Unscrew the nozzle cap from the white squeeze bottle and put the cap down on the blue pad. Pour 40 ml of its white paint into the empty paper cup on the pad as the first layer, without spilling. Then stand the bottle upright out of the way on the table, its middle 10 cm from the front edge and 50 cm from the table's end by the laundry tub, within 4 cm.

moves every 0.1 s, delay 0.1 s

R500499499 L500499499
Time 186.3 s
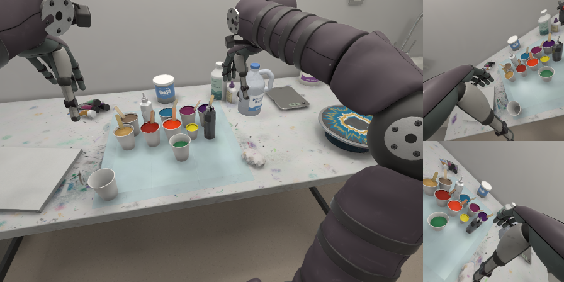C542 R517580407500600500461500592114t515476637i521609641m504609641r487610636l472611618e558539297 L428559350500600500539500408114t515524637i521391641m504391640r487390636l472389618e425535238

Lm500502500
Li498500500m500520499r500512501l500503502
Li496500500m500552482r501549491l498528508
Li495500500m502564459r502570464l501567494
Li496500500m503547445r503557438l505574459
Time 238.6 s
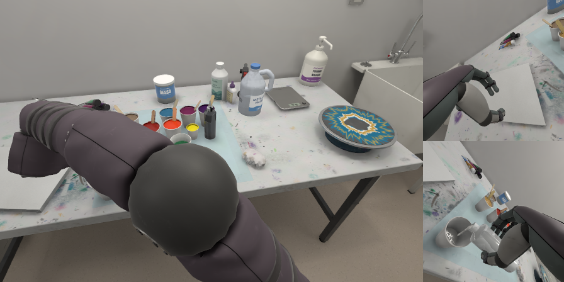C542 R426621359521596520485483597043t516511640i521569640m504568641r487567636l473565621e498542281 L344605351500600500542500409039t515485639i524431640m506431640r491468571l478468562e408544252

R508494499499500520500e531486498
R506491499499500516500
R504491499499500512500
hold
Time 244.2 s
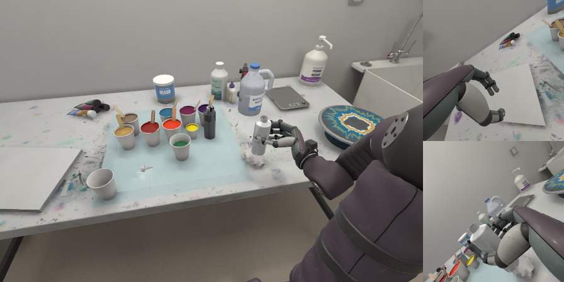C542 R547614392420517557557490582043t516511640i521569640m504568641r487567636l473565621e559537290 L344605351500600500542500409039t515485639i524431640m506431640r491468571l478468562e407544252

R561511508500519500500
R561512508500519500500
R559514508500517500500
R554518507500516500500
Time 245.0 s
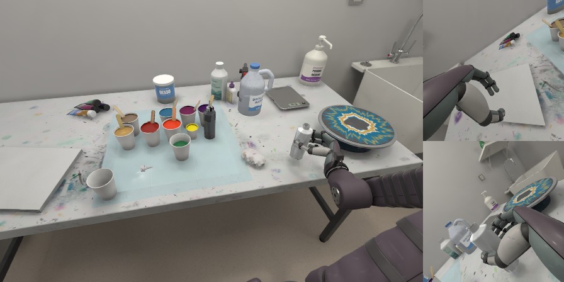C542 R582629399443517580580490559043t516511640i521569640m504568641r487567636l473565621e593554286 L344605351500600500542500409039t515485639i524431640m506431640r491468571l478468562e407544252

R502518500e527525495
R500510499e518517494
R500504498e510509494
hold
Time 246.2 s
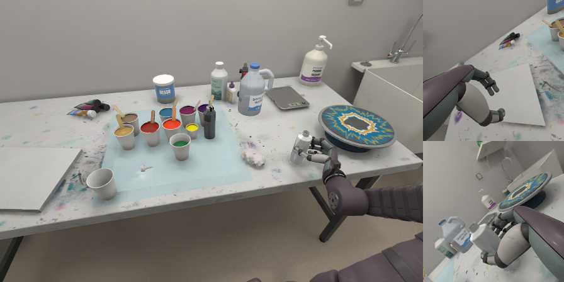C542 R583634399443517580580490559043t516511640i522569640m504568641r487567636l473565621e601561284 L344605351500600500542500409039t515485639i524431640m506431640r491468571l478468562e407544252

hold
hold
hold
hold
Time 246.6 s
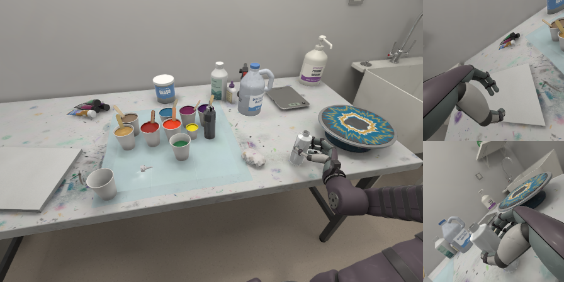C542 R583634399443517580580490559043t516511640i522569640m504568641r487567636l473565621e601561284 L344605351500600500542500409039t515485639i524431640m506431640r491468571l478468562e407544252

hold
hold
hold
R500499499t500515498i499492498m500495499r500498499
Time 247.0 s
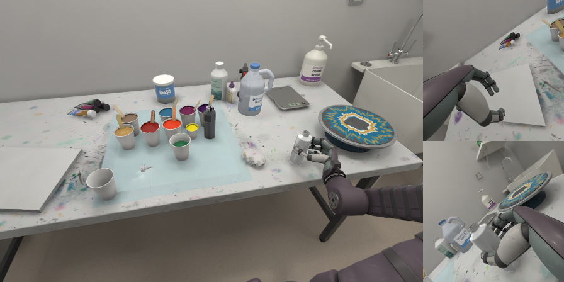C542 R583634399443517580580490559043t516511640i522569640m504568641r487567636l473565621e601561284 L344605351500600500542500409039t515485639i524431640m506431640r491468571l478468562e407544252

Rt501500500i500499500m500499500r500499500
Rt500498500i500502500m500502500r500502500l500502500
Rt500497500i500504500m500504500r500504500l500505500
Rt499492500i500510500m500510500r500514500l500512501
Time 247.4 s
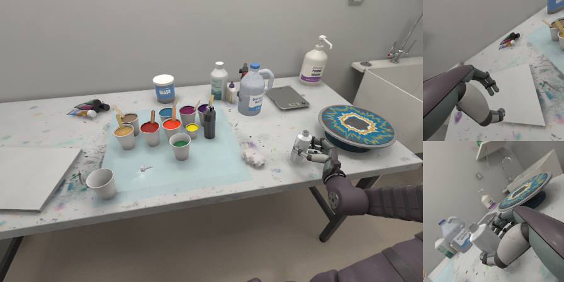C542 R583634399443517580580490559048t517508640i521572641m504571641r487569636l473567621e601561284 L344605351500600500542500409039t515485639i524431640m506431640r491468571l478468562e407544252

Rt499489499i500514499m500514499r500513500l500518500
Rt499494500i500509500m500510500r500511500l500513500
Ri500503500m500504500l500509499
R502498496t499495500i500505500m500506500r500508500l500509499
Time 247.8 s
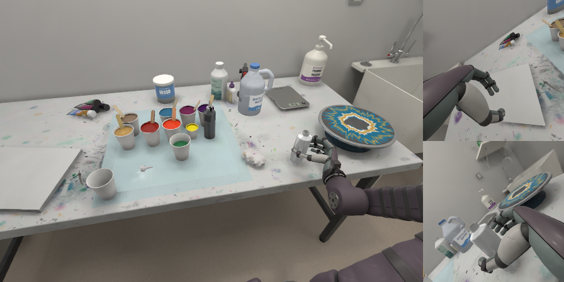C542 R583634399443517580580490559070t516499640i521584640m504584641r487584636l473585621e601561284 L344605351500600500542500409039t515485639i524431640m506431640r491468571l478468562e407544252

R505496490
R512493480t500496500l500505500
R520489469
R526486461
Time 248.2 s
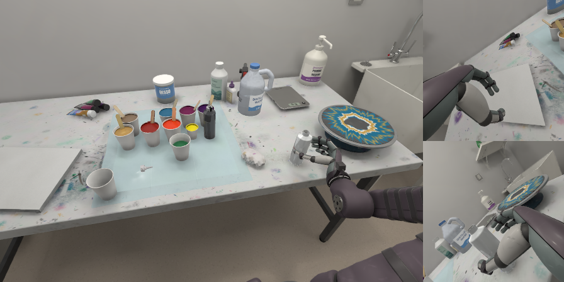C542 R587633394443517580580490559080t515494640i521589640m504589640r487590636l473593621e598557281 L344605351500600500542500409039t515485639i524431640m506431640r491468571l478468562e407544252

R528484457e465470495
R525486461e467475500
R519489470
R512493481
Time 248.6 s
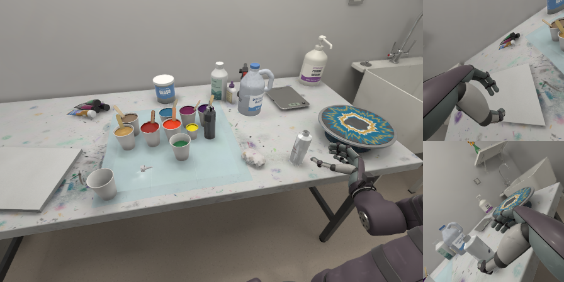C542 R596628381443517580580490559080t515494640i521589640m504589640r487590636l473593621e586547280 L344605351500600500542500409039t515485639i524431640m506431640r491468571l478468562e407544253

hold
hold
hold
hold
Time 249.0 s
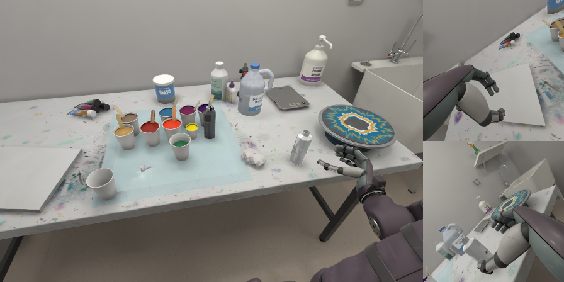C542 R597627379443517580580490559080t515494640i521589640m504589640r487590636l473593621e585546280 L344605351500600500542500409039t515485639i524431640m506431640r491468571l478468562e407544252

hold
hold
hold
R499499499
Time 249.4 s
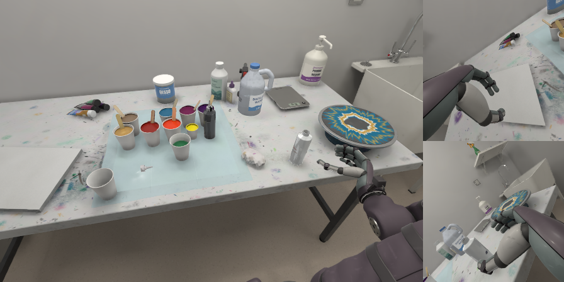C542 R597627379443517580580490559080t515494640i521589640m504589640r487590636l473593621e585547280 L344605351500600500542500409039t515485639i524431640m506431640r491468571l478468562e407544252

hold
hold
hold
hold
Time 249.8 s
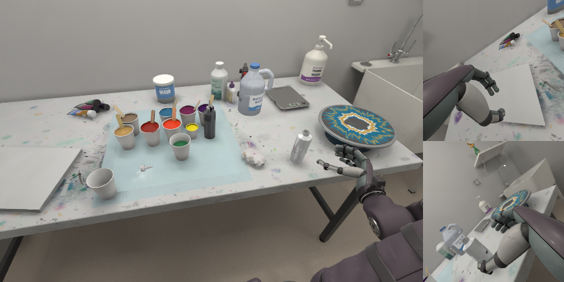C542 R597627379443517580580490559080t515494640i521589640m504589640r487590636l473593621e585546280 L344605351500600500542500409039t515485639i524431640m506431640r491468571l478468562e407544252

hold
hold
hold
hold
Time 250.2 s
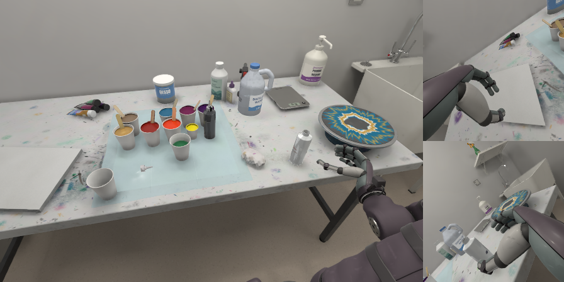C542 R597627379443517580580490559080t515494640i521589640m504589640r487590636l473593621e585546280 L344605351500600500542500409039t515485639i524431640m506431640r491468571l478468562e407544252

hold
hold
hold
hold
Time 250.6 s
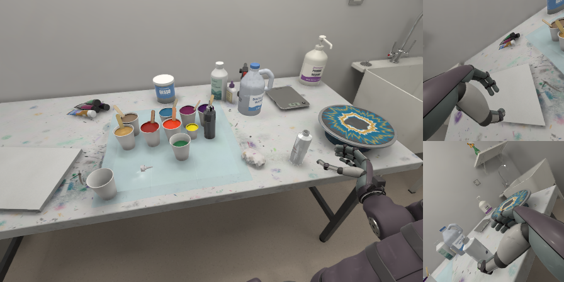C542 R597627379443517580580490559080t515494640i521589640m504589640r487590636l473593621e585546280 L344605351500600500542500409039t515485639i524431640m506431640r491468571l478468562e407544252

hold
hold
hold
hold
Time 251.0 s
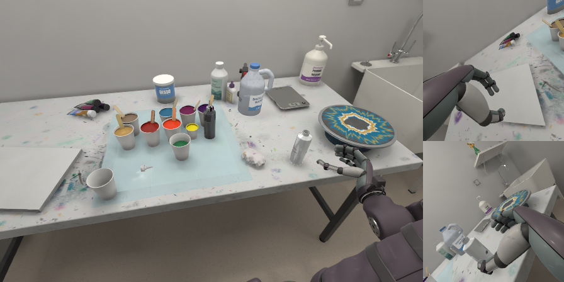C542 R597627379443517580580490559080t515494640i521589640m504589640r487590636l473593621e585546280 L344605351500600500542500409039t515485639i524431640m506431640r491468571l478468562e407544252

done
